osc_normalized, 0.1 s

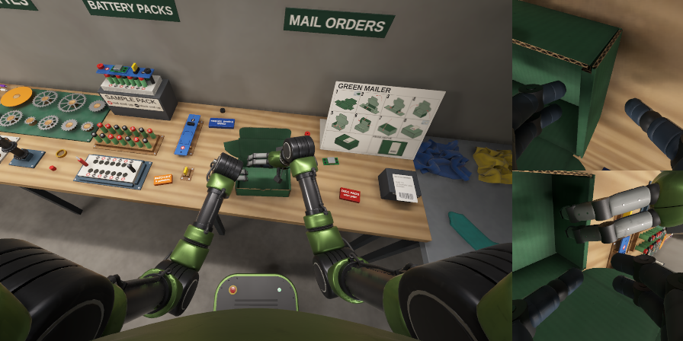R 550 8 141, 21 79 -58, -19 61 77, 25, tips 0 -22 145, 12 20 146, -12 21 147. L 529 85 60, 35 -30 -88, -1 94 -33, 55, tips 0 34 146, 12 -36 146, -12 -40 146. Base. Head 0 60. Camera 100 0 878, 50 0 -87, 0 -100 0

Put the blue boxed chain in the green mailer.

[0.000, 0.000, 0.000, 0.000, 0.000, 0.000, 0.60, 0.000, 0.000, 0.000, 0.000, 0.000, 0.000, 0.000, 0.000, 0.000, -0.001, 0.000, 0.072, 0.000, 0.000, 0.000, 0.12, 0.000, 0.000, 0.000, 0.000, 0.000, 0.000, 0.000, 0.011, -0.002, 0.000, 0.000, 0.000, 0.000, 0.000]
